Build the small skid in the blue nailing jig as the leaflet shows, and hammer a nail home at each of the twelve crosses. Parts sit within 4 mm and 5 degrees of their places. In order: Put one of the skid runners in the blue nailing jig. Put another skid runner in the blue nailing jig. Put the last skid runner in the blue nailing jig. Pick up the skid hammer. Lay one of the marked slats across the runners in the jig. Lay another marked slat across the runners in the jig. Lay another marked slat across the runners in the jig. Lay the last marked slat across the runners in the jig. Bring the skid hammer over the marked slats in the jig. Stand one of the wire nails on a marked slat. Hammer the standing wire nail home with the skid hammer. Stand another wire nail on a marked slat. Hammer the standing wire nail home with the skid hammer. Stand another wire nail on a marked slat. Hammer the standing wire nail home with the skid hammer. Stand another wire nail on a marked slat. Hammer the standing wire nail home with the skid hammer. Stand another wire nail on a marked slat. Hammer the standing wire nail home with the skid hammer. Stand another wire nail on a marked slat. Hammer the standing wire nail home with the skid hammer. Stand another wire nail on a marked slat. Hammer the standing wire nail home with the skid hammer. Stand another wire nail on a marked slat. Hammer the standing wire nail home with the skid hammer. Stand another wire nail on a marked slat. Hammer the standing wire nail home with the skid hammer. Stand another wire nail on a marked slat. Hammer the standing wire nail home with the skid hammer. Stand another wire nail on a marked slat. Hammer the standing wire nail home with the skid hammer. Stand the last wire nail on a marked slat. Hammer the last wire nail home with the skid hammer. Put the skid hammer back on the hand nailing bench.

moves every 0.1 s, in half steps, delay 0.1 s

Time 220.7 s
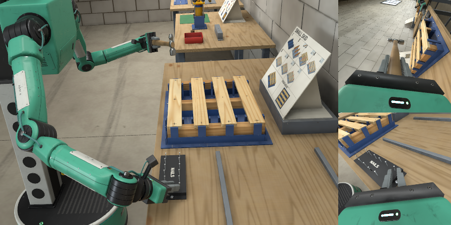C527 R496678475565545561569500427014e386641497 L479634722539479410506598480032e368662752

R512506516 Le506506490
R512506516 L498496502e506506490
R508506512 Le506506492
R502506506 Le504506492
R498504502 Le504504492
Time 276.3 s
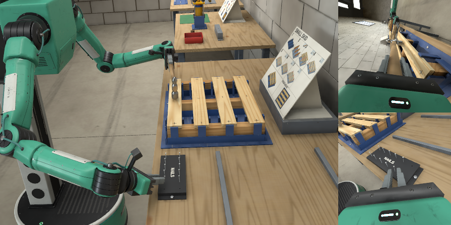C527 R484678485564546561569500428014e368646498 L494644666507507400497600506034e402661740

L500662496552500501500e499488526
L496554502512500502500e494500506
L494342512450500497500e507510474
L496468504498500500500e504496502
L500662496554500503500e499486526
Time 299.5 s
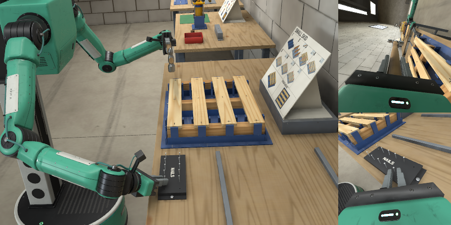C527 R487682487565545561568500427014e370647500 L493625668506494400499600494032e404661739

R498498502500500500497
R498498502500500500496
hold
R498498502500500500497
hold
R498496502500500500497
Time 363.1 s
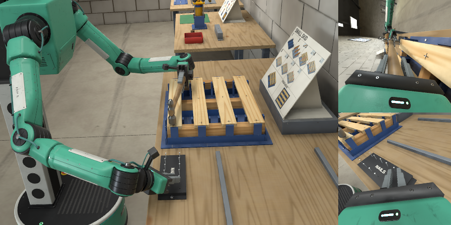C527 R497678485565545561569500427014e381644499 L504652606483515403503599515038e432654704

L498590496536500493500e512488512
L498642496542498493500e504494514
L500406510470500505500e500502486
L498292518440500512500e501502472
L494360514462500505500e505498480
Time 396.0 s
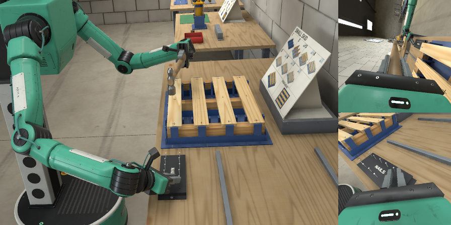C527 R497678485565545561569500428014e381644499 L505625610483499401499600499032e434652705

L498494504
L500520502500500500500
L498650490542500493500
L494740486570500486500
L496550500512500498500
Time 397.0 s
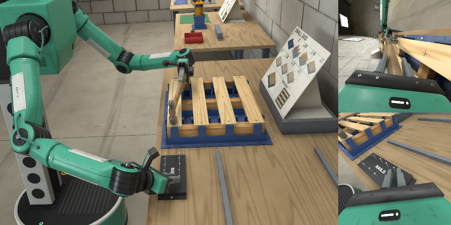C527 R497678485565545561569500427014e381644499 L504653608484526405505597526044e434652707

L501308520450500507500
L496410512478500503500
hold
hold
L502494504
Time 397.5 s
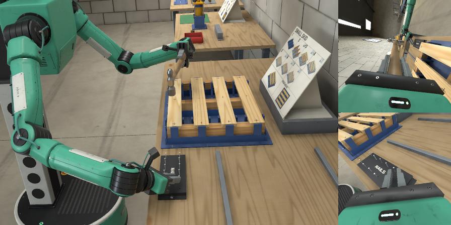C527 R497678485565545561569500428014e381644499 L505625611484501401500600501032e434652705

L502518502502500500500
L498648490542500493500
L494740484570500486500
L496554500512500498500
L494358502458502511500e502502482
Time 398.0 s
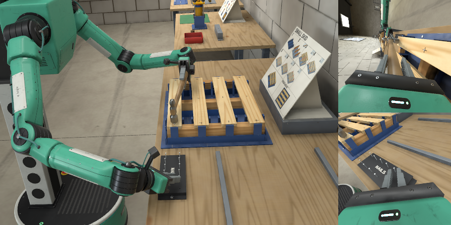C527 R497677486565545561569500428014e381644499 L506652611484524404505597524041e435651708

L496468490504500500500e514488504
L492656488558500486500e510488518
L496554508516500498500e500500508
L503348522454500509500e502500488
L500468510498500500500
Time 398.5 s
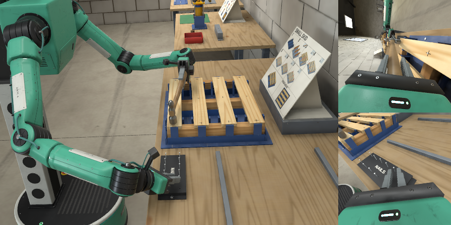C527 R497678485565545561569500427014e381645499 L505643609483516403503599516034e434652707

L492656492554500489500
L494552504514500500500
L500326516446500511500
L502314518450500509500
L498412510476500503500
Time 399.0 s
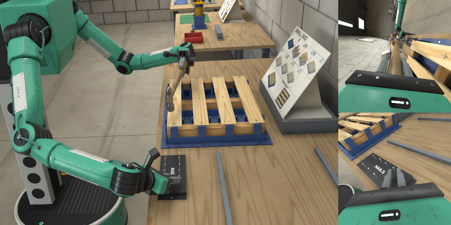C527 R497678485565545561569500428014e381645499 L505629610483503402500600503032e434652705

hold
L500496506
hold
hold
L496496502
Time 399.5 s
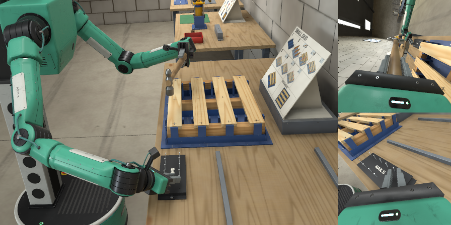C527 R497678485565545561569500428014e381644499 L506625611483501401500600501032e435652705

L498498502
L498498502
hold
hold
R506504510
R514510518
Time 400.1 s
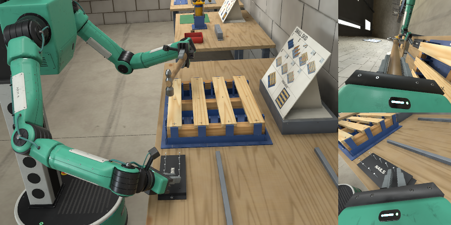C527 R497678485565545561569500428014e381644499 L505626611483501401500600501032e435652704

R510510514500502500500
R502506506
R496504502
R496502502
hold
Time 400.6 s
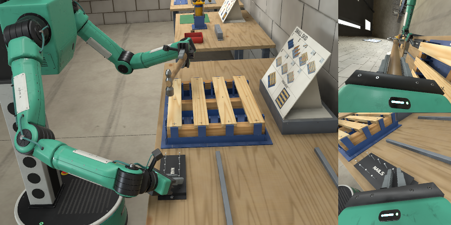C527 R499681487565545561568500427014e383646500 L505625611483501401500600501032e435652704

hold
hold
R498498502500500500497
hold
R498496502500500500497
hold
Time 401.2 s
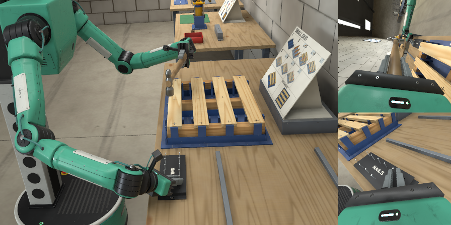C527 R499682487565545561568500427011e383646500 L505626611483501401500600501032e435652704

R498496502498500500497
hold
hold
hold
hold
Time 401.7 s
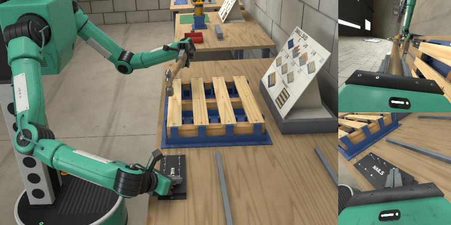C527 R499681487565546561568500427001e383646500 L505626611483501401500600501032e435652704

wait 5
R498490502
R498484502
R498478502
R498472502
R498454504
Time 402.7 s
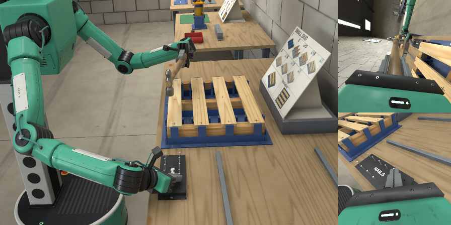C527 R499679487565546561568500427001e382645500 L505626611483501401500600501032e435652704

R498436506 L496494506
R501418520 L497496528494496500500e490506516
R505410538502498498500 L499498554492492500500
R510422566502496498500 L500500580492488500500
R512444588500492500500e506504504 L499504596490486500500
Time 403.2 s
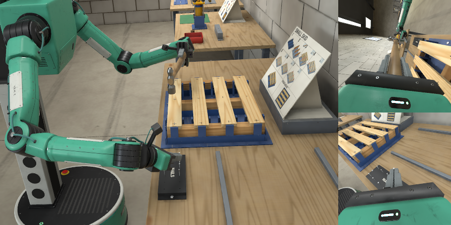C527 R500660493565545561569500427001e378641495 L506626618487500401500600500032e433653709

R513470602500488500500e514514514 L499504602488486500500
R515488610500488500500e519518520 L499504604488486500500
R515496612500488498500e523520523 L501502602492486500500
R513498612500486498500e527520525 L499504602492486500500
R513498610502486500500e531520525 L499504602490484500500
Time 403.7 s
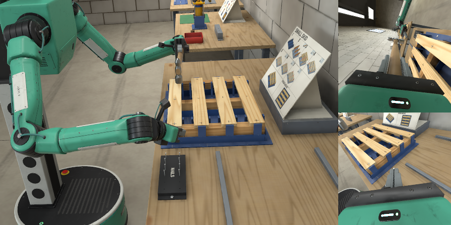C527 R505655521558546567576500435001e381644498 L506628646501496400501600496032e421658724

R515498610502488500500e535520527 L499504604490484500500
R513500610500488500500e537518531 L501502604492486498500
R513498610500488500500e539518533 L501502602492486498500
R513498610500488500500e543518535 L501504602492484498500
R515498608500488498500e545518539 L499504602490484498500
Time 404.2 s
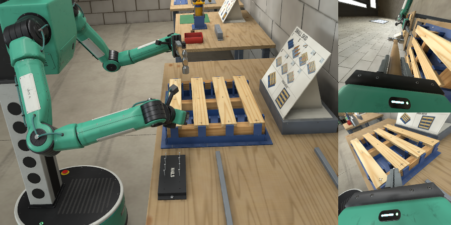C527 R509655551549546574583500444001e389649506 L507631674515493401502600493032e410659737

R515498608500488498500 L499502602490486498500
R513498608500486500500 L499504602492486500500
R513498608500486500500 L501502602492484500500
R513498608500488500500 L501504604492484498500
R513500608500488500500e550512557 L499502602492486496500
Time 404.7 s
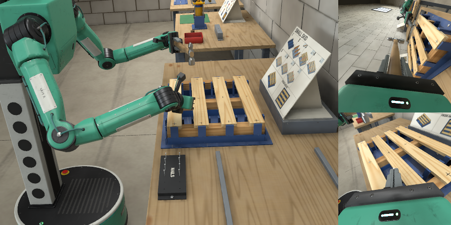C527 R514655580540546579589500455001e401653516 L507633702530490405503599490032e401658746

R515500608500488500500e550512563 L499502596492486498500
R515498608502488500500 L500500578492488498500
R513498606500488500500 L500500556492492498500
R513500606500488498500 L499496528
R513498604500488498500 L498494506494498498500
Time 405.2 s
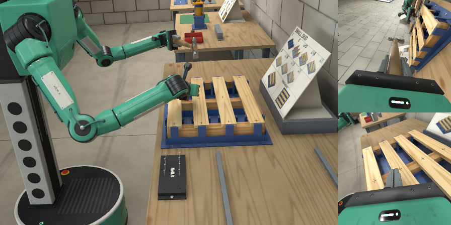C527 R518656610530546584594500466001e415655532 L507635724539488409504599488032e397656752

R513498604500488500500e550494573
R515498606500488500500e550492577 L498494496494500496500
R513500606500488500500e548486577 L498494498492500496500
R515498604500488500500e546482577 L498494498492500496500
R513498604500488498500
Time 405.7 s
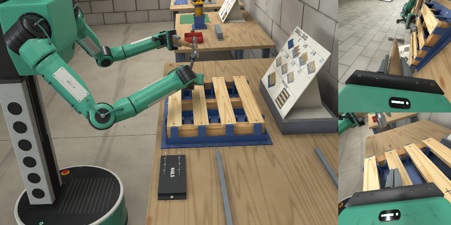C527 R523656639520546587597500477001e427653550 L508635724539486409505599487032e397657752

R513500604500488498500 L496496498
R513502600500490500500 L498506496500500500500
R513504594500490500500 L500518494504500502500
R510512574 L500522494504500502500
R507516552500498500500 L498520494502500500500
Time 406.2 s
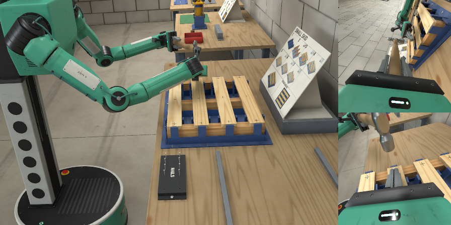C527 R527657667511546588599500488001e439645571 L508638723539491408503600492032e396656753

R503510526 L496510496e500494506
L498498498496500498500e502494506
Le506500498
Le508504492
Le506504492
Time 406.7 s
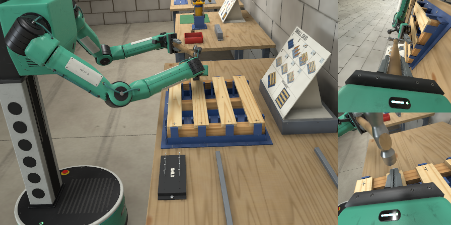C527 R528660672510546588599500488001e440643577 L508641723539495408502600495032e395655755

L496494498e506504492
R498498496 Le506504492
R498498494 Le508504490
Le508504490
Le508504492
R496498498 Le508504492
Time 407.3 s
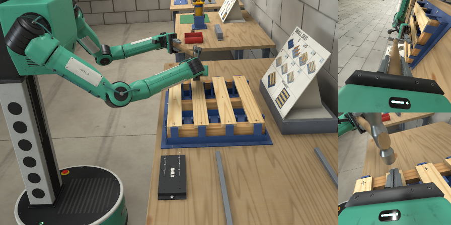C527 R528660672511546588599500488001e440643577 L508641723539494408502600495032e395655755

Le508504492
Le508504492
Le508504492
R496498498498500500500 L498478498490500496500e510504488
R494500498496500500500 L496450498482500494500e512508484
R492504498494500500500 L496422500474500491500e515510480
R492512498 L494406500468500489500e519510475
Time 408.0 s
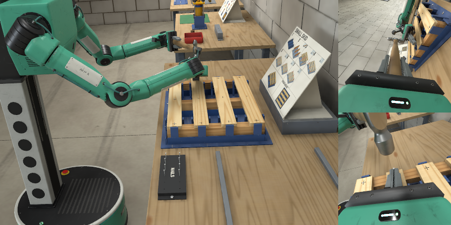C527 R527661672510548587599500488001e440643577 L508635723539488409504599488032e396655754

R496514500498500500500 L494406502468500489500e519510475
R496518500 L494422502474500491500e519508477
R498526498498500500508 L498446502482500494500e518506482
R498530498 L498474500488500496500e514504488
R496522498 L498490498e508504492
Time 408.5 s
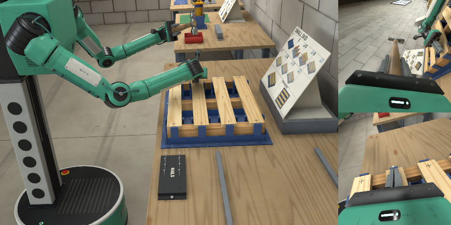C527 R527665672511549587599500488002e440643577 L507616724538467413510594469032e399657750

R496514498 Le508504492
R496510498 L498494498496500498500e508502492
R496502498 Le508502492
R496500498 Le508504492
R496498498 L498494498e508504492
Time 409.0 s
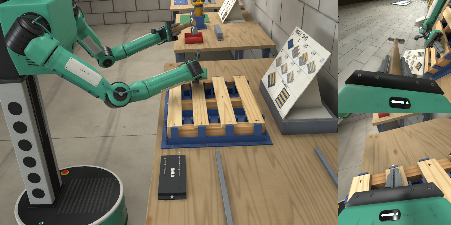C527 R527665672511549587599500488002e440644578 L507616724538467413510595469032e399657750

Le508504492
Le508502490
Le508502490
Le508504490
Le508504490
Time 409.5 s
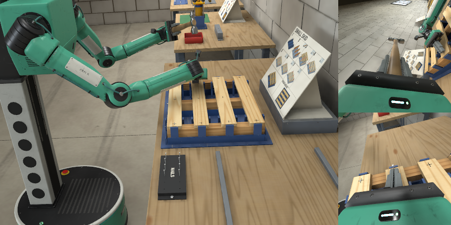C527 R527665672511549586599500488002e440644577 L507616724538467413510595469032e399657750

Le508504492
Le508504492
L496496502e506502492
L496522502502500502500e500500498
L504652482542498515500e482494518
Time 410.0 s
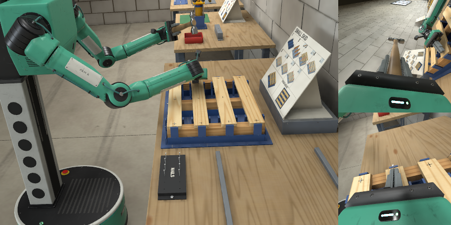C527 R527665672511549586599500488002e440644577 L507617725538468413510595469032e399657750

L507740466569500524500e479490527
L500550488512500506500e500500502
L491296520437500476500e531514463
R498498496500500500508 L489292520439500476500e535512463
L490416508468502489500e521510473
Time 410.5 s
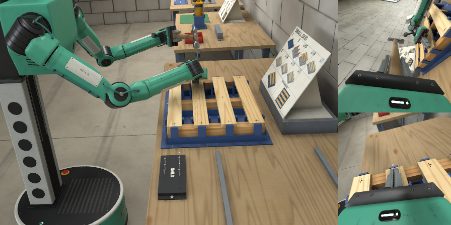C527 R527665672510549586599500488002e440644577 L507620724539473412509596474032e397656752

L498490500e510506486
Le508504490
Le508504490
Le508504492
L496494498e508504492
Le508504490
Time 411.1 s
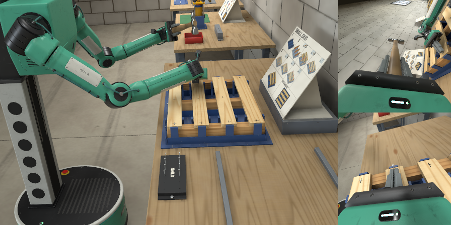C527 R527665672510549587599500488002e440644577 L507617724538468413510595469032e399657750

Le508502490
Le508502490
Le508504492
L498492496e508504492
L498492492e508504490
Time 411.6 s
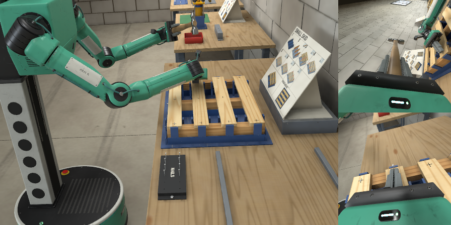C527 R527665672510549587599500488002e440644577 L507617724538468413510595469032e399657750

L498492494e508504490
Le508504490
Le508504490
Le508504490
Le508504490
Le508502490
L494492500e506504492
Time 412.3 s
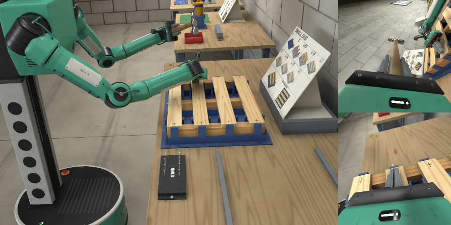C527 R527665672510549587599500488002e440644577 L507617724538468413510595469032e399657750

L484492510494498494500e498506494
L484536508508498498500e488502504
L503674470550498517500e481492521
L515714452561500524500e486492518
L502492486494500498500e510506488
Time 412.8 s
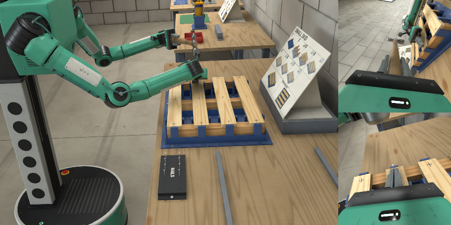C527 R527665672510549586599500488002e440643577 L507641721540493408502600493032e395656753

L487278524431500472500e533518459
L483312526439500476500e531516459
L490440508e517512472
L498492500490500496500e512508484
Le510504490
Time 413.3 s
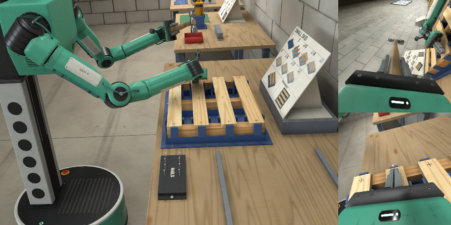C527 R527665672510549586599500488002e440643577 L505616724538467414511594469032e397658750

L498494498e510504492
Le510502492
Le508504492
Le508502490
Le508502490
L494498504496500498500e504502494
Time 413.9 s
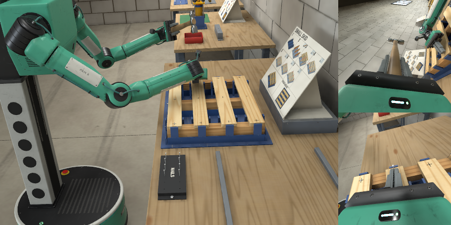C527 R527665672510549586599500488002e440644577 L506616724538467414512594469032e397658750

L488510510498500498500e500502498
L500612486530500511500e486496514
L517744452571498528500e483490524
L511624466534498515500e496498508
L492346512451500481500e523512471
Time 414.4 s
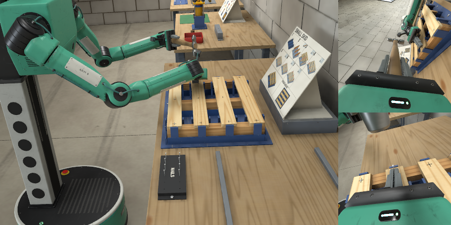C527 R527665672510549586599500488002e440644577 L507643720540496408501600496032e394656753

L485274526433500472500e535516461
L484382516459500481500e525514465
L496480502e512508482
Le510502492
Le508502492
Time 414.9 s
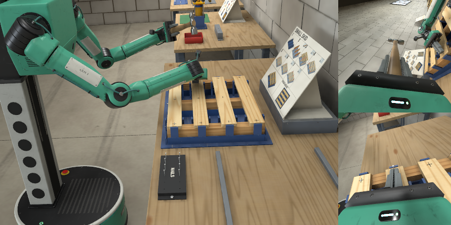C527 R527665672510549586599500488002e440644577 L505617723538468413512595470032e397658749

L496494496e508504492
Le508504492
Le508504490
L498494498494500498500e510502490
L498494498494502500500e510502492
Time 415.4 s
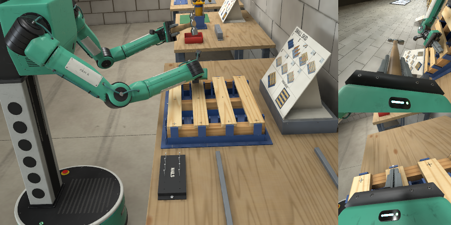C527 R527665672510549587599500488002e440644577 L505617723538468413512595470032e397658750

L502540492506502506500e502500502
L509680474549500521500e483490524
L507720474561498524500e479490527
L496492500494500498500e504504492
L489278522431500472500e535518457
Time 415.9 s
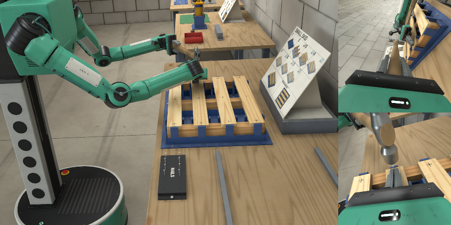C527 R527665672510549587599500488002e440644577 L507647720540500408498600499032e393656754

L487312520443500476500e533514463
L490438506e517510474
L498494500e510506486
L498494500e510504490
Le508504492
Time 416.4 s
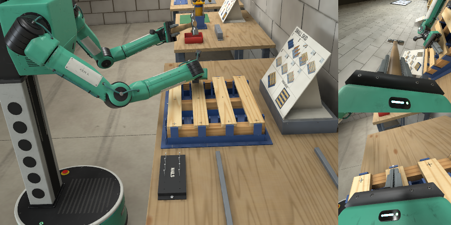C527 R527665672510549586599500488002e440643577 L506617723538468413510595469032e397658750

Le508502492
Le508502490
L496494496e508504490
L490496494496500494500e504508490
L492542486510498498500e492506498
